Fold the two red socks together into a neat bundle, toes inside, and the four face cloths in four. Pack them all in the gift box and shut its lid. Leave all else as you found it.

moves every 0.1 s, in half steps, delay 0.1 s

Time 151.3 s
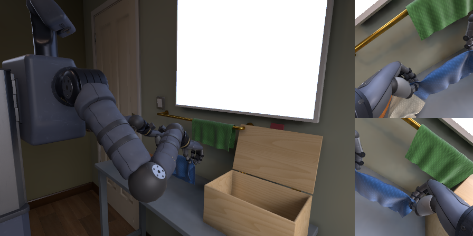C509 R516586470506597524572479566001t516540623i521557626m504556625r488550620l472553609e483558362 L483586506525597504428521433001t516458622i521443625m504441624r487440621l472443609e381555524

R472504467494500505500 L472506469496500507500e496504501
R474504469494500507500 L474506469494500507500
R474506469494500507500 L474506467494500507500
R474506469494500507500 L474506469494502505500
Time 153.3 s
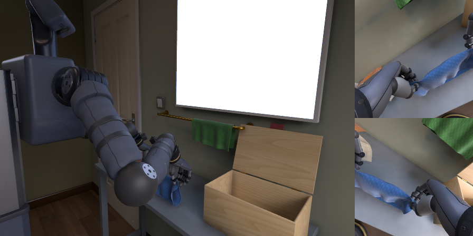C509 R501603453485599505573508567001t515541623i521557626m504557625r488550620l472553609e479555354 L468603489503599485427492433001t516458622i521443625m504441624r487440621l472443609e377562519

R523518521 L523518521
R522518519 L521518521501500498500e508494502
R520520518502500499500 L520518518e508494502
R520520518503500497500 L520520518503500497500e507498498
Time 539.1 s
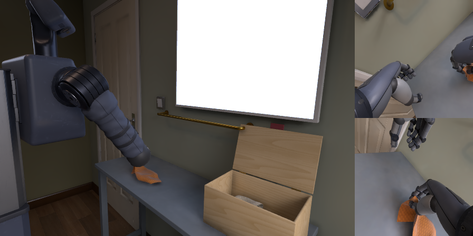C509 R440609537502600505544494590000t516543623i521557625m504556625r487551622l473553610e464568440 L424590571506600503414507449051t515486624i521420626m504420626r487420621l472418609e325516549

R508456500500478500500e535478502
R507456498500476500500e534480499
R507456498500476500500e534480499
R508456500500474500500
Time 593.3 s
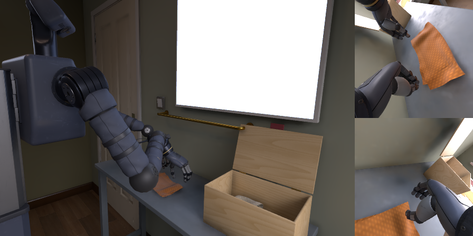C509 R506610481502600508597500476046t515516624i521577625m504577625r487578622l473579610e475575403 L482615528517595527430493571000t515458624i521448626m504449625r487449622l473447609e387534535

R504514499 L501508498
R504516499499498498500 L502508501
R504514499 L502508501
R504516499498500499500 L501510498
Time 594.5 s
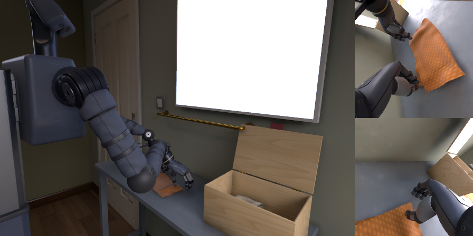C509 R508621481504600505597497477046t515516624i521577625m504577625r487578622l473579610e473576403 L483622527517595526430493571000t515458624i521448626m504449625r487449622l473447609e389539531

R500510500 L500506500
R500508500e504498499 L500504500
R498506499 L500502500
hold
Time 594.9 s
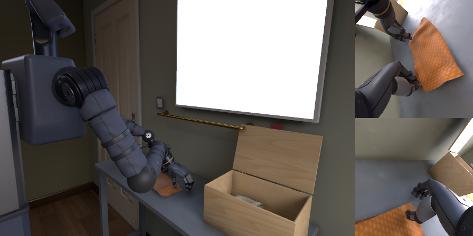C509 R508623481504600504597497477046t515516624i521577625m504577625r487578622l473579610e473575404 L483623527517595526430493571000t515458624i521448626m504449625r487449622l473447609e389540530

Lt501494498i499506498r500505500l500504500
Lt502486495i499510496m500503499
Lt503480492i498513495m500504498
Rt500500501 L500500500t503481492m500504498
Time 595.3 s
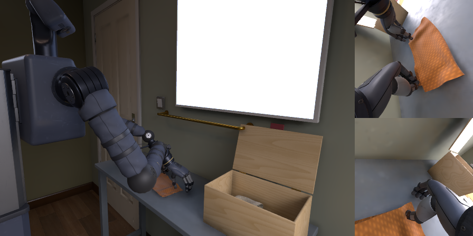C509 R508623481504600504597497477046t515516624i521577625m504577625r487578622l473579610e473575403 L483623527517595527430493571000t514457624i521449626m504450625r487453622l472451609e389540530

Li499513495
Lm501504498
hold
Lt502492497i498505497m500502499r500496500l500498500
R502500501 Lt503482493i497512495m500505498r500499500l500499500
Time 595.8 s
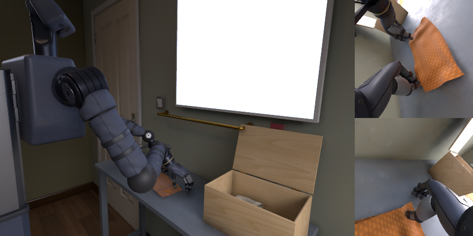C509 R508623481504600504597497477046t515516625i521577625m504577625r487578622l473579610e473575403 L483623527517595527430493571000t514455623i523450625m504450625r487454622l472451609e389540530

R502500499500500506500 Ll500501500
R502502499502500513500t500501499 Lr500502500l500501500
R504502499504500516500 Lt504481492i498512495
R504502499505500518500 Lt502498499i499500500m500501500r500497500l500497500
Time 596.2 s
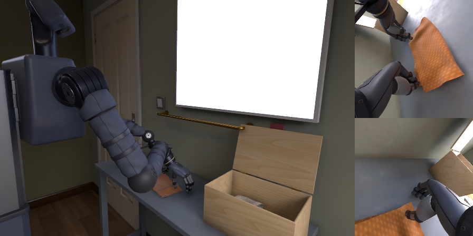C509 R508623481499600505597502477045t515516625i521577625m504577625r487578622l473579610e474575403 L483623527517595527430493571000t513455624i522451625m504450625r487452622l472451609e389540530

R504500499504500516500 Lt501500500i499499500m500499500l500496500
R502500499502500513500t500499500 Lt501501500i500498500
Lt501499499
Lt501498499i501500500m500501500
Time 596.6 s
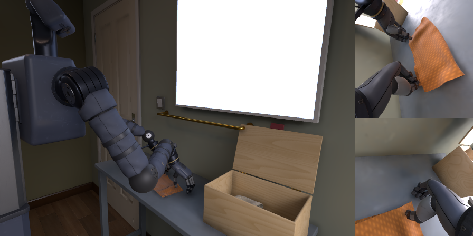C509 R508623481487599508596514478045t515517624i521577625m504577625r487578622l473579610e475575403 L483623527517595527430493571000t514458624i521450626m504449625r487450621l472448609e389540530

Li500499500
Lt501496499i500499500
Lt501497499
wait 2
R498502499
hold
Rm501500501
hold
R500502500
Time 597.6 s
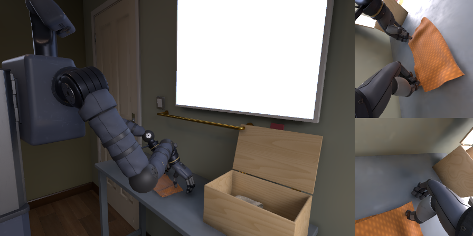C509 R508623480487599508596515478045t515516624i521577625m504577625r487578622l473579610e475575403 L483623527517595527430493571000t513459624i522451625m504450625r487450622l472447609e389540530

hold
R499504502 L500502500t500497499
L501504502
hold
Rt500501500r500496500l500496500 L500502500t502491497i500504498m501503499r500504500l500504500
R496504501t500506500i500497500m500498500r500494500l500494500 L500502500t503483494i499508497m501505498
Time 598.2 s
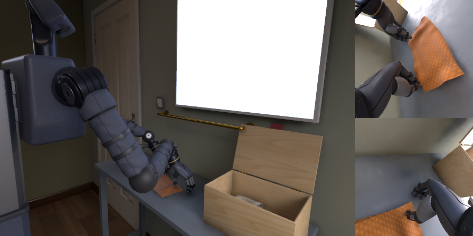C509 R508623480487599508596514477045t515516624i521577625m504577625r487578622l473579610e475575403 L483624528517595527430493571000t513459624i522451625m504450625r487450622l472447609e390541530

R493504502t501512498i500494499m500497499 Lt503479491i498510495m501505497
R493504502t501518497i500491499m500494499r500497500 L502502501t503480492m500505497
R493502502t501513497i500493499m500495499r500497500l500497500 L500504500
R495500503t501512498i500492499m500494500r500496500l500496500 Li498511496
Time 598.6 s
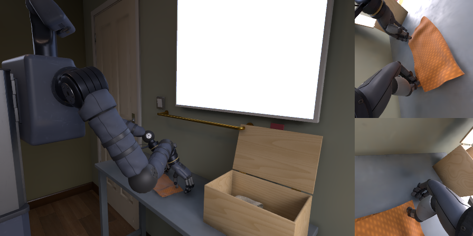C509 R507624481487599508596515478030t516528623i521571624m505573624r487572622l473573610e474575403 L483624528517595527430493571000t513455623i522451625m504450625r487453622l472451609e390541529

R495498503t500505500m500495500r500495500l500495500 L499504502t504482493
R496498501t500506499i500494499m500495500r500495500l500496500
R496500501t499492503i500501502m499498501 L500506500
R495500503i500505502m499502501r500497500l500497500
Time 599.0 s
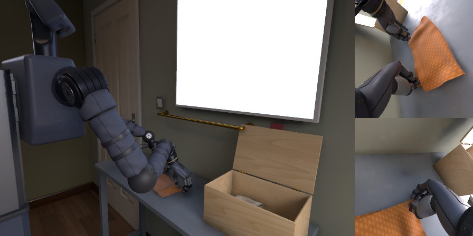C509 R506623481487599508596515478012t516538621i521563623m505567624r487566622l473568610e474575403 L483624528518595527430493571000t513455623i522452625m504449625r487453622l472451609e390541529

R495500503t500498501i500502500m500501500r500498500
R495500503t499499501i500497500m500496500r500498500l500497500
R496500501t500502500i500497500m500498500r500497500l500497500
R496498501t499497501i500502501m500500501r500499500
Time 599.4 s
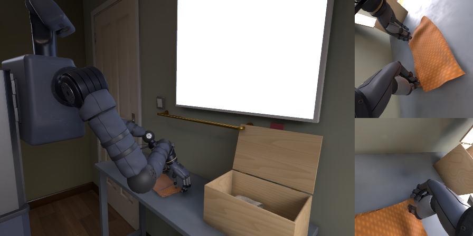C509 R505623481487599508596515478017t516533623i521565625m504566625r487563622l472565610e473576403 L484624528518595527430493571000t513455623i522452625m503449625r487453622l472451609e390541529

R495498503t500502500i500496500m500496500r500495500l500495500
R493502502t500502501
R493504502m500495500r500494500l500494500
R495504503t500503500i500495500m500495500r500494500l500494500
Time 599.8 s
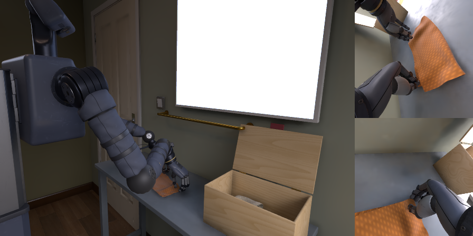C509 R503623482487599508596515478012t515534624i521561625m504561625r487558622l472560610e472576403 L484624528518595527430493571000t513455623i522452625m503449625r487453622l472451609e390541529

R496504501t500505500m500495500r500494500l500494500
R498504501i500496500m500495500r500494500l500494499
Rt500504500i500495500m500495500r500494500l501494499
R500506500t500505500i500495500m500495500
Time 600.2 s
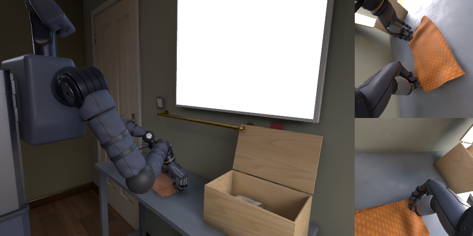C509 R503624482487599508596515478003t515538625i521557625m504556625r487552622l472553609e472576404 L484624528518595527430493571000t513455623i522452625m503449625r487453622l472451609e390541529

Rt500505500i500495500m500495500
Rt500506499i500494499m500495500
Rt500507499i500494499m500495500 L500508500
Rt500506498i499497499m500499499 L500508500500500500500
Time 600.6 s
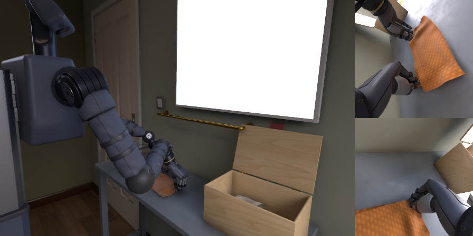C509 R503624482487599508596515478000t515541625i521552626m504550626r487548622l473549609e472576404 L484624528518595527430493571000t513455623i522452625m503449625r487453622l472451609e390541529

Rt501514495i499493497m501497498
Rt502522491i498489495m501495497
Rt502522491i499488495
hold
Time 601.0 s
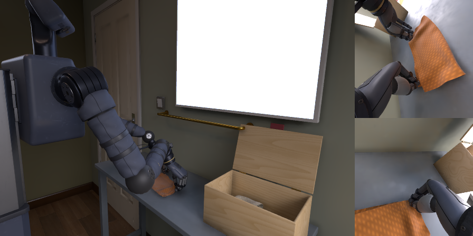C509 R502624482487599508596515478000t514545624i521551626m504548625r487548622l473549609e472576404 L484624528518595527430493571000t513455623i522453625m503449625r487453622l472451609e390541529

hold
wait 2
R502498501
R502496501
R502492501 L498506501
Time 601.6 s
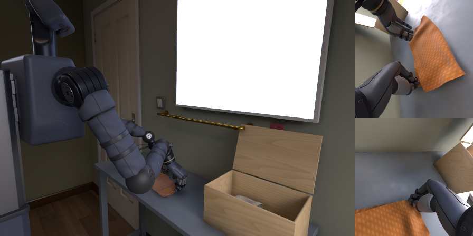C509 R502624482487599508596515478000t514546624i523551626m504549625r487548622l473549609e472576403 L484624528518595527430493571000t512455623i522453625m503449625r487453622l472451609e390541529

R501488498
R501484498
R501484498
R502486499
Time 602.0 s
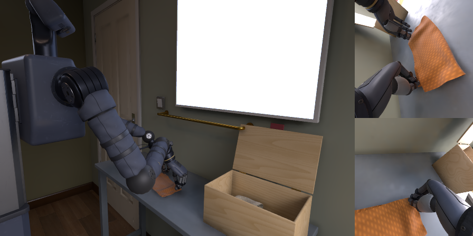C509 R503621481487599508596515478000t515546624i523551626m504549625r487548622l473549609e472576403 L484624528518595527430493571000t512455623i522453625m503449625r487453622l472451609e390541529

R500486500501502498500
R500488500
R500492500
R500496500t501503499i498496499m500500499r500503500l500504500
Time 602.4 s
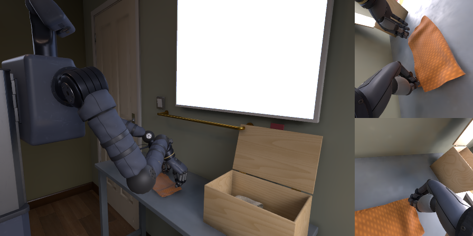C509 R503618481488599509596514477000t515546624i523551626m504549625r487548622l473549609e473576403 L484624528518595527430493571000t512455623i522453625m503449625r487453622l472451609e390541529

hold
Rt501501500i498497499m500501500
Rt500499499i499498499
hold
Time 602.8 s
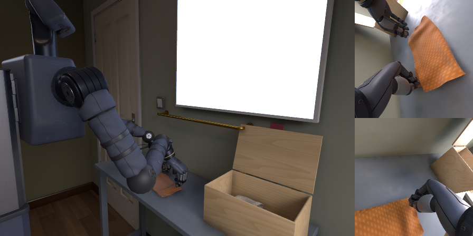C509 R503617481488599508596514477000t514544625i521552626m504550625r487550622l473553609e473576403 L484624528518595527430493571000t512455623i522453625m503449625r487453622l472451609e390541529

Ri500499499
Rt501504499
R502500501i501500500
Ri501501500
Rt501503499i500502500
Ri500502500
R499500502
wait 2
R500500500
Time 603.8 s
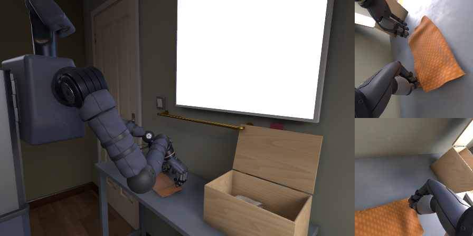C509 R503617481487599509596514477000t513541624i521549625m504550625r487550622l473553609e473576403 L484624528518595526430493571000t512455623i522453625m503449625r487453622l472451609e390541529

hold
hold
hold
hold
hold
hold
Rt501502499
hold
Rm500499500
Rt501504498i501502500
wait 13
R504498499501498504500
R509496498502498509500t500502499i501505501m500501499r500501500l500501501
R513494498501500511500t500497500i501508501m500505500r500505500l499505501
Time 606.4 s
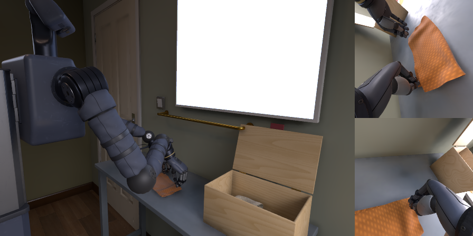C509 R503617481486599509596516477000t513541623i522549625m504550625r487550622l473553609e473576403 L484624528518595526430493571000t513454623i522453625m503449625r487453622l472451609e390541529

R516494496500500513500t500495500i502509501m500506500r500506500l500505500
R516496496502500515500t500489501i500514501m500510501r501508499l500507500
R515496498502500515500t501495500i500508500m500504500r500504500l500504500
R515496498503500518500t501492500i499510499m500508500r500508500l500507500
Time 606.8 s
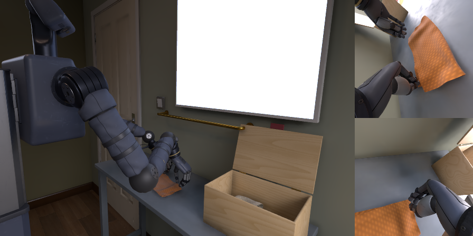C509 R506616480476597510594525478006t513535624i523557626m504556625r487556622l473558609e475574403 L484624528518595526430493571000t513454623i522453625m503449625r487453622l472451609e390541529

R515498500503498518500t501497500i499504499m500504500r500505500
R515502500503498518500t501494500i499506499m500507500r500508500l500508500
R513502500503500520500m500505500
R511504499501500519500t500495500i500504500m500505500r500505500l500506500
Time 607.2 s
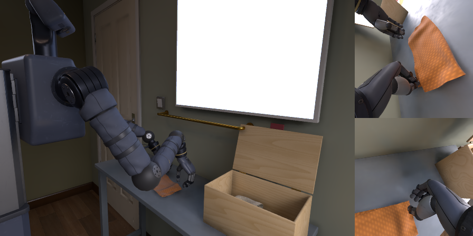C509 R508615480464592512590538479020t514529624i522565625m504564625r488564621l472566609e477573404 L484624527518595526430493571000t513454623i522453625m503449625r487453622l472451609e390541529

R510504501501498517500t500496500i500504500m500505500r500504500l500505500
R510506501503498518500t500497501i499503500r500504500
R508508500503500518500t501497501i499503500m500503500r500503500l500503500
R508508500502500515500m500502500r500502500
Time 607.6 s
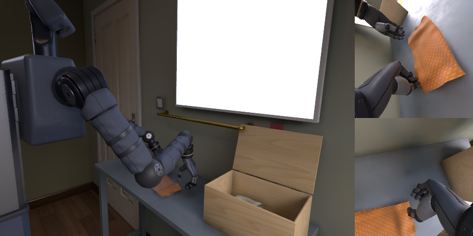C509 R510616480451586513584551481031t514524624i521570625m504570625r487570622l472573609e479572405 L484624527518595526430493571000t513454623i522453625m503449625r487453622l472451609e390541529

R506508502502498513500m500502500r500502500l500502500
R503508503501500511500t500499500
R504508501500500508500
hold
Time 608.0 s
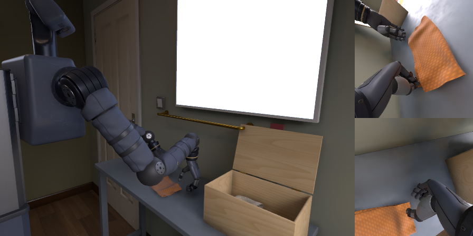C509 R511618480442580514578560482035t515522625i521572625m504572625r487573622l472575609e480571407 L484624527518595526430493571000t513454623i522453625m503449625r487453622l472451609e390541529

hold
R500500500500500500500
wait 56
Rt500502500i500499500m500499500r500499500
R497498503499500496500t500504499r500498500l500498500
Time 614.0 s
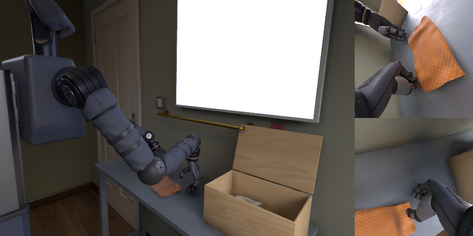C509 R511618480440579513577561482036t515521625i521572625m504572625r487573622l472575609e480571408 L484624527518595526430493571000t513454623i522453625m503449625r487453622l472451609e390541529

R495496503498500491500t500509498i500496499m500498499r500496500l500496500
R493496504497500491500t500502500i500499500m500499500
R491496503495498488500t500505500i500497500m500499500r500495500l500495500
R491496503494498486500t500499501i500499501m500498501l500497500
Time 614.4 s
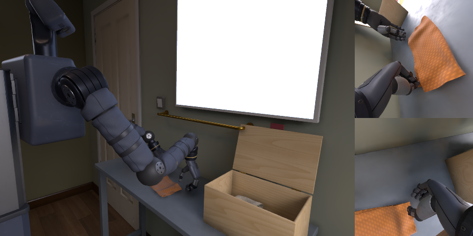C509 R510618480444582512580557481028t515527623i521569625m504571625r487570622l472572609e480571408 L484624527518595527430493571000t513454623i522453625m503449625r487453622l472451609e390541529

R489498503492498485500t500502500i500496500m500496500r500495500l500495500
R486498504492498483500t500502500i500495500m500495500r500496500l500496500
R486498504492498483500t500503500i500495500m500495500r500495500l500494500
R487498502491498483500t500503500i500495500m500495500r500496500e501500502
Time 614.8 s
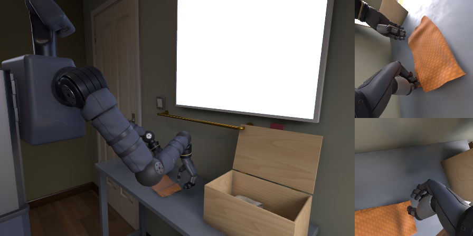C509 R508617481454589507586546480023t515528624i521566625m504567625r487564622l472566609e478572408 L484624527518595526430493571000t513454623i522453625m503449625r487453622l472451609e390541529

R487498502491498483500t500503500i500495500m500495500r500495500l500494500
R485502502489498482500t500503500i500495500m500495500r500496500
R482504503487498481500t500503500i500495500m500495500r500495500l501494500
R484508504487498481500t500503500i500495500m500495500r500495500l501494500
